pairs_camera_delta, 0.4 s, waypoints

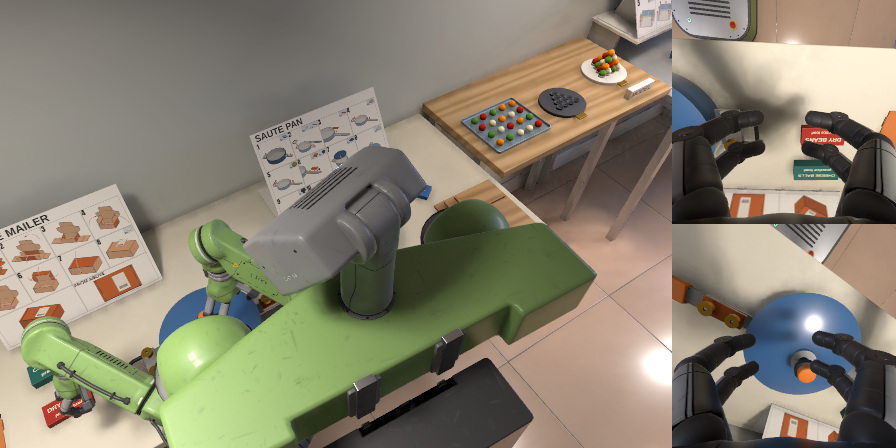R -240 197 1223, 2 64 77, -46 69 -56, 59, tips 18 -37 138, 18 38 138, -18 38 138, -18 -38 138. L -511 374 1121, 4 64 77, -85 43 -31, 40, tips 19 28 131, 18 -28 131, -18 -28 130, -18 28 130. Base. Camera 2041, -3 -64 -77

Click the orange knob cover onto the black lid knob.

R: position x=+88 y=-14 z=-11 rotation rx=-0.2 ry=+0.7 rz=-0.5 grip=+1 thumb thumb_x=+0 thumb_y=+0 thumb_z=+0 index index_x=+0 index_y=+0 index_z=+0 middle middle_x=+0 middle_y=+0 middle_z=+0 ring ring_x=+0 ring_y=+0 ring_z=+0 | L: position x=+0 y=+0 z=+0 rotation rx=+0.0 ry=-0.1 rz=+0.1 grip=+1 thumb thumb_x=+0 thumb_y=+0 thumb_z=+1 index index_x=+0 index_y=+0 index_z=+0 middle middle_x=+0 middle_y=+0 middle_z=+0 ring ring_x=+0 ring_y=+0 ring_z=+0 | base forward=+0 left=+0 turn_left=+0.0
